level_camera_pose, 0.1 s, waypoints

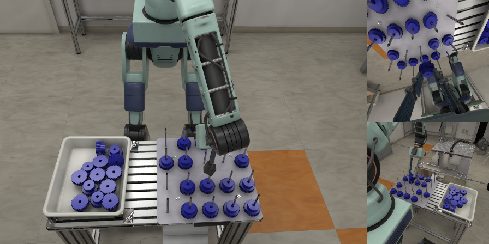R 98 696 534, -5 80 60, -100 -1 -7, 33. Base. Camera 871, 3 76 64, 100 -4 0
R524674384495580560400499493033 B500500500

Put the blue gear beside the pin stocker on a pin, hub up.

R527679384496577564400500494024
